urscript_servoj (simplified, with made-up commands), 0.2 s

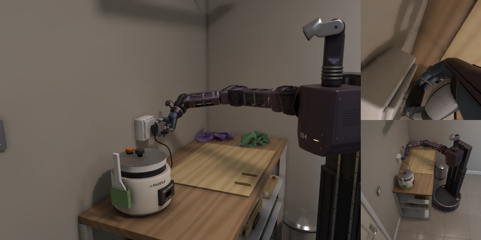R joints 75 81 -82 53 -41 58 -69, 523 -549 230, 91 41 -4, -4 0 -100, 35, tips 11 16 104, 19 64 105, 5 64 105, -9 36 47, -18 35 43. Torso joints 691. Base. Camera 849 825 588, -30 -93 -22, -95 31 -3
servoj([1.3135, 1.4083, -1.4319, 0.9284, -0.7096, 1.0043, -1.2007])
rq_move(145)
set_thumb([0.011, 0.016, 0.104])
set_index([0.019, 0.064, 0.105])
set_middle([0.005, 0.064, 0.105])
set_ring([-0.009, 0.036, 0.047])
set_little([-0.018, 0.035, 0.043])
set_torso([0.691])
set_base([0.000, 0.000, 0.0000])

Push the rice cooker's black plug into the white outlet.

servoj([1.3158, 1.4033, -1.4310, 0.9212, -0.7122, 1.0030, -1.1993])
rq_move(130)
set_thumb([0.011, 0.013, 0.104])
set_index([0.019, 0.067, 0.105])
set_middle([0.004, 0.067, 0.105])
set_ring([-0.009, 0.037, 0.048])
set_little([-0.018, 0.034, 0.044])
set_base([0.000, 0.000, -0.0002])
